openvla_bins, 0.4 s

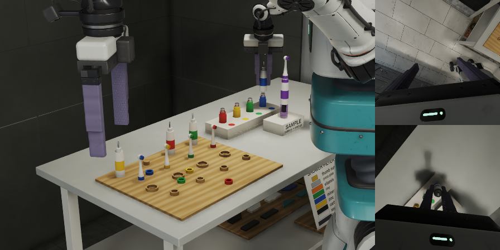R 262 -152 2158, 6 86 51, 99 3 -15, 24. L -127 12 1027, 2 93 36, 17 -36 92, 128. Base. Camera 769, -2 -93 -36

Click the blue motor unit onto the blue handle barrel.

127 134 129 128 128 128 1 128 128 128 128 128 128 255 128 128 128
